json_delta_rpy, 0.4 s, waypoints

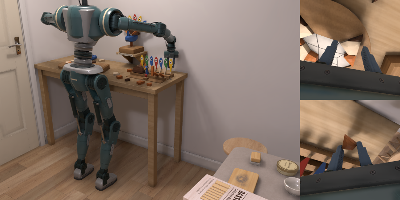R 553 -374 62, 0 0 -100, 59 -81 0, 31. L 359 400 55, 0 0 -100, 14 -99 0, 55. Base. Camera -1442 -1465 643, 78 51 -36, 54 -84 0

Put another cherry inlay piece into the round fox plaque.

{"right": {"position": {"x": -53.1, "y": 43.2, "z": 79.8}, "rotation": {"roll": 0.5, "pitch": 0.5, "yaw": 29.3}, "grip": 0.26}, "left": {"position": {"x": 1.5, "y": -15.5, "z": 101.1}, "rotation": {"roll": 0.0, "pitch": -0.2, "yaw": -8.7}}, "base": {"forward": 0.0, "left": 0.1, "turn_left": 0.0}}
